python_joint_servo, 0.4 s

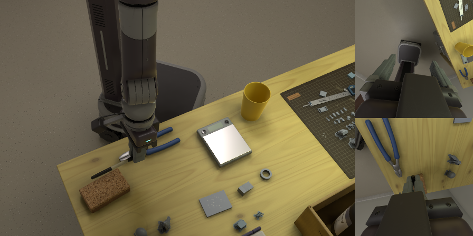R joints 73 67 21 73 -15 11 -105, 183 -629 96, -1 -14 -99, 72 -68 9, 9. L joints -31 36 15 97 0 32 30, 413 -22 299, 0 0 -100, 0 -100 0, 94. Torso joints 850. Camera 377 -1054 941, -13 55 -83, 95 30 5
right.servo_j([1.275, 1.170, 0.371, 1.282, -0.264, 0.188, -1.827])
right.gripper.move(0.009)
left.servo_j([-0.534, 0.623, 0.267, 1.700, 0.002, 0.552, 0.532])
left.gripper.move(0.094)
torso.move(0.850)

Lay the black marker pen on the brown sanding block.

right.servo_j([1.278, 1.434, 0.080, 1.249, -0.411, 0.323, -1.798])
right.gripper.move(0.000)
left.servo_j([-0.533, 0.621, 0.273, 1.696, 0.001, 0.552, 0.533])
